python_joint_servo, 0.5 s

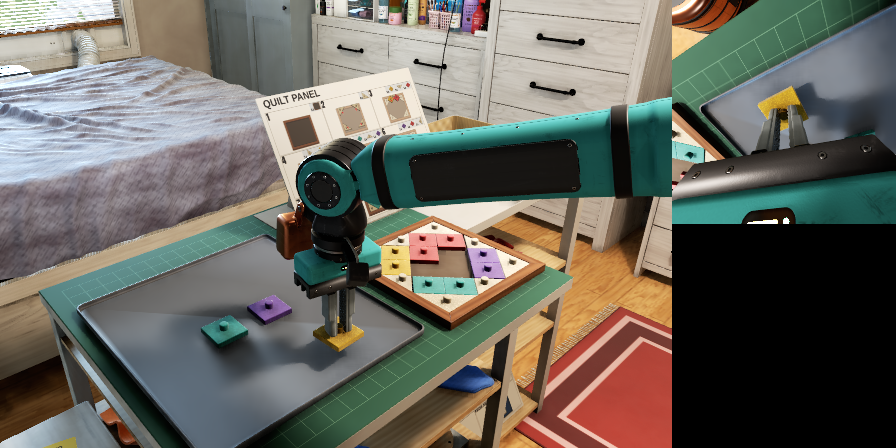R joints -27 4 100 0 75 36, 624 291 913, 0 0 -100, 14 99 0, 13. Camera 92 699 1411, 71 -54 -45, -61 -79 -1
arm.servo_j([-0.477, 0.071, 1.746, 0.000, 1.316, 0.622])
arm.gripper.move(0.013)

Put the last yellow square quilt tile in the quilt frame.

arm.servo_j([-0.275, 0.048, 1.750, -0.004, 1.343, 0.076])
arm.gripper.move(0.010)
